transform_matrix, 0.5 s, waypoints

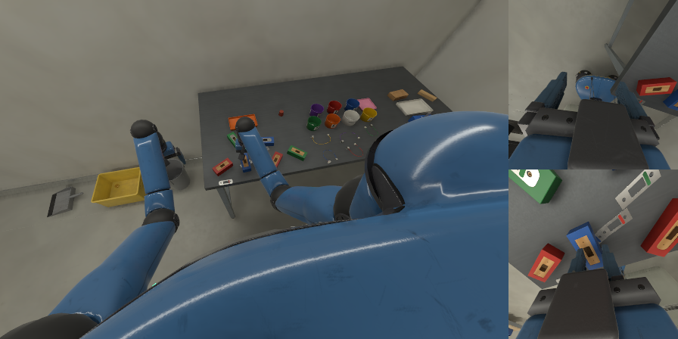R 546 -183 59, 0 0 -100, -40 -92 0, 33. L 604 160 124, 0 0 -100, 0 -100 0, 94. Camera 91 -26 788, 45 -19 -87, -40 -92 0
right matrix: 0.918 -0.396 0.003 0.546 -0.396 -0.918 0.002 -0.183 0.002 -0.003 -1.000 0.059; gripper: 0.033
left matrix: 1.000 0.000 0.000 0.604 0.000 -1.000 0.000 0.160 0.000 0.000 -1.000 0.124; gripper: 0.094

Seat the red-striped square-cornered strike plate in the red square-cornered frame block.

right matrix: 0.520 -0.854 0.003 0.550 -0.854 -0.520 0.001 -0.216 0.000 -0.003 -1.000 0.058
